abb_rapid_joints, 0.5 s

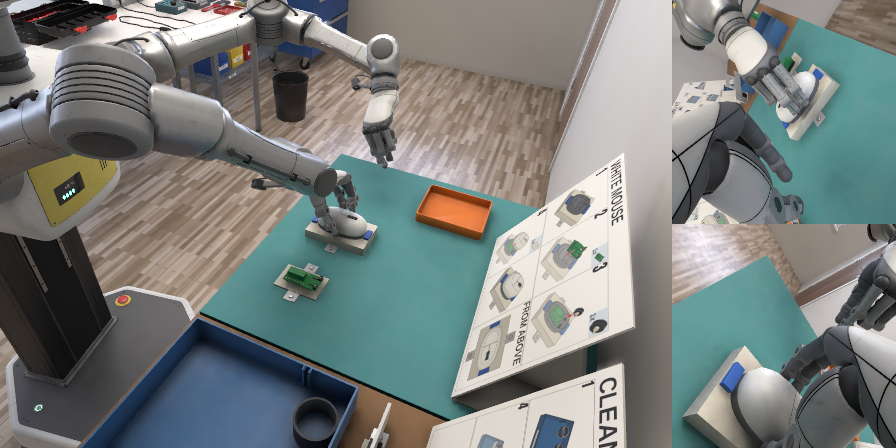R joints 118 31 -125 89 -56 6 156, 644 104 41, 39 -2 -92, 20 98 7, 54, tips 13 15 134, 26 85 135, 6 86 136, -10 43 71. L joints 85 71 -92 74 -29 58 70, 708 280 99, 40 -12 -91, 19 98 -5, 7, tips 16 -34 134, 17 -67 136, 7 -47 80, -11 -44 71. Torso joints 531. Base. Camera 782 -653 661, -15 76 -64, 97 23 5
T_ROB_R: MoveAbsJ [118.3,31.0,-124.7,88.8,-56.2,6.0,156.3], vmax, fine, tool0;
T_ROB_R: g_MoveTo 53.9;
T_ROB_R: Set_thumb [12.8,15.1,133.9];
T_ROB_R: Set_index [25.7,84.9,135.3];
T_ROB_R: Set_middle [6.4,85.7,135.5];
T_ROB_R: Set_ring [-10.4,43.3,71.3];
T_ROB_L: MoveAbsJ [85.4,71.4,-92.2,73.6,-29.4,57.7,69.8], vmax, fine, tool0;
T_ROB_L: g_MoveTo 7.1;
T_ROB_L: Set_thumb [15.8,-33.8,134.4];
T_ROB_L: Set_index [16.9,-66.8,135.7];
T_ROB_L: Set_middle [6.8,-47.4,80.1];
T_ROB_L: Set_ring [-10.8,-43.6,71.3];
Set_torso [530.7];
Set_base [0.0,0.0,0.0];

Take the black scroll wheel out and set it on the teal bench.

T_ROB_R: g_MoveTo 35.7;
T_ROB_R: Set_thumb [20.8,75.4,107.8];
T_ROB_R: Set_index [22.3,53.1,126.6];
T_ROB_R: Set_middle [5.6,55.8,124.3];
T_ROB_R: Set_ring [-10.4,43.3,68.3];
T_ROB_L: g_MoveTo 6.8;
T_ROB_L: Set_thumb [16.1,-34.2,134.8];
T_ROB_L: Set_index [16.5,-67.1,135.9];
T_ROB_L: Set_middle [6.0,-47.2,80.4];
T_ROB_L: Set_ring [-10.8,-43.6,71.2];
